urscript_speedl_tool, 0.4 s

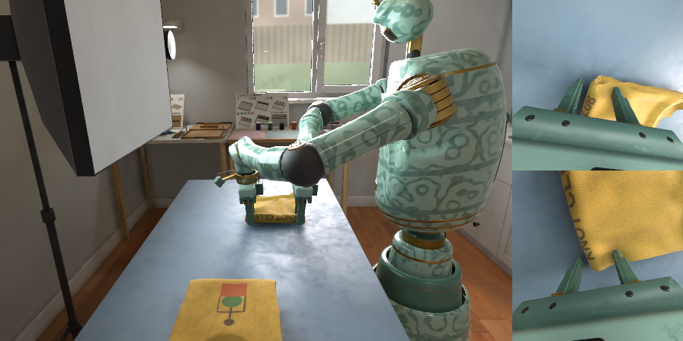R 122 436 922, -6 99 12, 3 -12 99, 50. L -26 436 927, 6 99 11, 2 -11 99, 50. Base. Camera 461, -1 30 95, 100 2 0

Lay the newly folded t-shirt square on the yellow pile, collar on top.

speedl(in_tool([-0.002, -0.004, 0.028, 0.00, 0.00, 0.00]), a=5) # right
rq_move(138) # right
speedl(in_tool([0.002, -0.003, 0.028, 0.00, 0.00, 0.00]), a=5) # left
rq_move(140) # left
set_base([0.000, 0.000, 0.000])
